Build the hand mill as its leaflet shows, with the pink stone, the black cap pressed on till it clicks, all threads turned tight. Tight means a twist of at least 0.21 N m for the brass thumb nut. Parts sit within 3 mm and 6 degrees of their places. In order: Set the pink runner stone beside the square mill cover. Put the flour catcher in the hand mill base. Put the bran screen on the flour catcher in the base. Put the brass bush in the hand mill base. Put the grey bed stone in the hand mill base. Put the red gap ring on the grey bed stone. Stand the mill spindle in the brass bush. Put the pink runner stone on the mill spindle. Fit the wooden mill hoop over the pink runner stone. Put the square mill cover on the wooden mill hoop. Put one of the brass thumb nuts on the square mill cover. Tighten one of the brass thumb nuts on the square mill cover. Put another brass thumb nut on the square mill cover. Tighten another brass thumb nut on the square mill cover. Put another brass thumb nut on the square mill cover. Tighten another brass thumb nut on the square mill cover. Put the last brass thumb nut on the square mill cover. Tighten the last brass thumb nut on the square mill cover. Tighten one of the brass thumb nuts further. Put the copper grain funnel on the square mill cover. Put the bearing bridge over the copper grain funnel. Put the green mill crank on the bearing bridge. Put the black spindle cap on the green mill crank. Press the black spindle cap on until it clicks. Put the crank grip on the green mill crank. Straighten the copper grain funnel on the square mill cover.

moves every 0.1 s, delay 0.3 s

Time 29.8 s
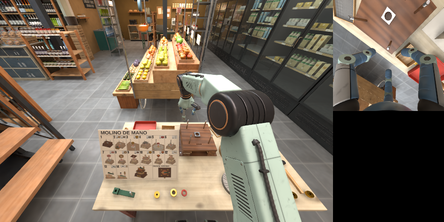C541 R531628385515599503402515486066t500459646i535520647m465521647e543545300 E500541

R462535502499504502500
R466540502499503501500
R467542502500504501500
R469541502
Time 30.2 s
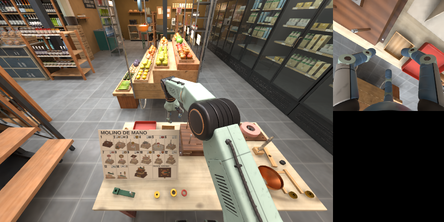C541 R510636386513599501401513496066t500459646i535520647m465521647e533554305 E500541

R472538501500502501500
R478530501500502501500
R486521501
R493512501
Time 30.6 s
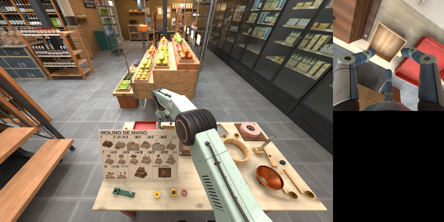C541 R496654386513599499401513501066t500459646i535520647m465521647e525568310 E500541

hold
hold
hold
hold
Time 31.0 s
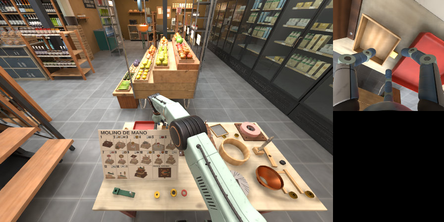C541 R491662387512599499401512502066t500459646i535520647m465521647e521578311 E500541

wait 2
R502508501500501500500
R503516502
R502521502500501500500
R501521501
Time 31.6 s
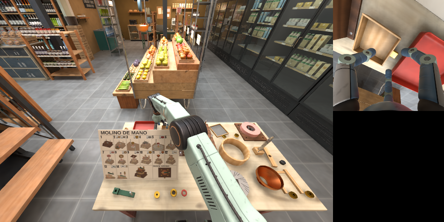C541 R491662387512599499401512502066t500459646i535520647m465521647e521578311 E500541

R500518500
R500513500
R500507500
hold
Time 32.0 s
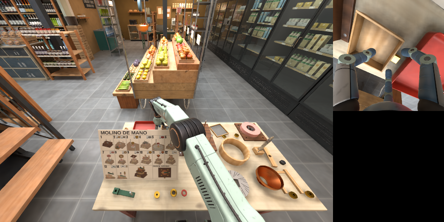C541 R492670387512599499401512504066t500459646i535520647m465521647e521582313 E500541

hold
Rt500510500i491495500m509495500
Rt500512504i489494500m511494500
Rt500516502
Rt500519499i495497500
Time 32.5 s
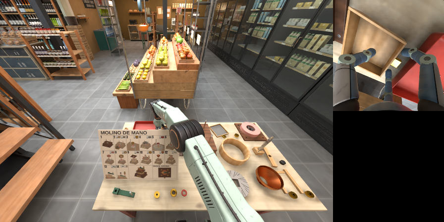C541 R492674387512599499401512504066t500459646i535520647m465521647e520584313 E500541

Rt500523495
Rt500523493m501499500
Rt500517494
hold
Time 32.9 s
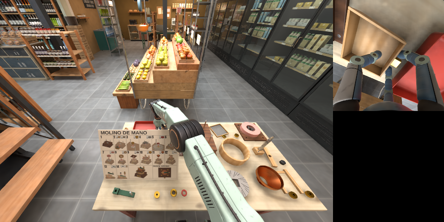C541 R492674387512599499401512504039t500476649i525515647m475515647e520584313 E500541

Rt500507497
Rt500508496i500498500m500498499
Rt500509496i500497500m500497499
Rt500509496i500495499m500495498
